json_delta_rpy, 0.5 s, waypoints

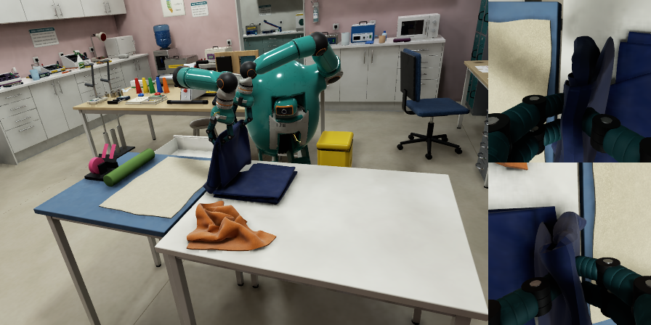R 492 -355 1027, -14 -25 -96, -45 -85 29, 4, tips 0 -10 143, 12 9 145, -12 13 145. L 323 -262 1032, -13 -26 -96, 45 84 -30, 4, tips 0 13 144, 12 -7 146, -12 -8 145. Base. Camera 1694 -346 1476, -91 6 -41, 11 99 -10

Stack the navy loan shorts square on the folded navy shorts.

{"right": {"position": {"x": 70.3, "y": 132.6, "z": -130.0}, "rotation": {"roll": -9.1, "pitch": 5.0, "yaw": -0.3}, "grip": 0.00, "thumb": {"thumb_x": 0.0, "thumb_y": 25.7, "thumb_z": -15.2}, "index": {"index_x": 0.0, "index_y": -22.8, "index_z": -11.3}, "middle": {"middle_x": 0.0, "middle_y": -21.4, "middle_z": -10.6}}, "left": {"position": {"x": 72.4, "y": 134.3, "z": -129.3}, "rotation": {"roll": -9.0, "pitch": 5.0, "yaw": -0.4}, "grip": 0.00, "thumb": {"thumb_x": 0.0, "thumb_y": -31.0, "thumb_z": -18.9}, "index": {"index_x": 0.0, "index_y": 24.1, "index_z": -13.3}, "middle": {"middle_x": 0.0, "middle_y": 23.1, "middle_z": -12.3}}, "base": {"forward": 0.3, "left": 0.1, "turn_left": 0.0}}
